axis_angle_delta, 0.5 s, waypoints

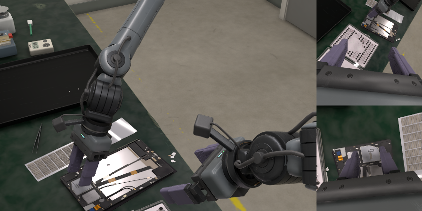R 540 -115 807, 41 8 -91, 19 -98 0, 46. L 417 183 1024, 30 -69 -66, -88 -46 9, 94. Base. Camera 690 651 1580, -34 -72 -60, -90 43 -1

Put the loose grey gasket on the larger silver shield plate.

right position: -4.6 -1.2 6.4; rotation: -0.80 0.59 0.12 0.4; gripper: 9.4
left position: 0.0 -0.1 0.0
base: 0.0 0.0 0.0
